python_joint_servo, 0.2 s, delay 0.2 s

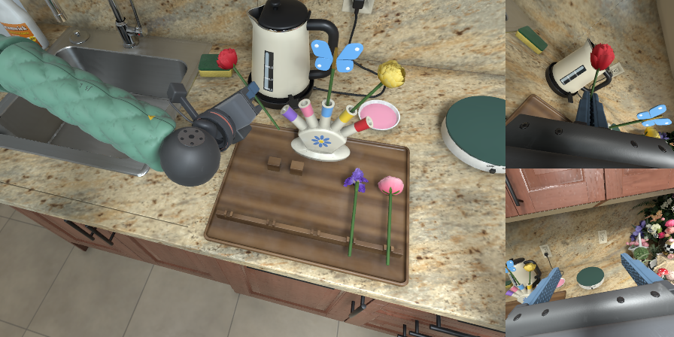R joints 29 47 39 138 -122 89 11, 537 -552 353, 100 2 -7, 3 -100 7, 110. L joints 107 33 -97 133 26 -92 -38, 702 -1 200, 97 -5 -24, 12 -74 66, 3. Torso joints 540. Camera 296 -197 631, 48 25 -84, 36 -93 -7
right.servo_j([0.501, 0.817, 0.673, 2.410, -2.137, 1.560, 0.189])
right.gripper.move(0.110)
left.servo_j([1.867, 0.581, -1.695, 2.316, 0.455, -1.614, -0.671])
left.gripper.move(0.003)
torso.move(0.540)

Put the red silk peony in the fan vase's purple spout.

right.servo_j([0.500, 0.816, 0.675, 2.411, -2.138, 1.560, 0.188])
left.servo_j([1.870, 0.541, -1.791, 2.277, 0.216, -1.780, -0.597])
left.gripper.move(0.006)
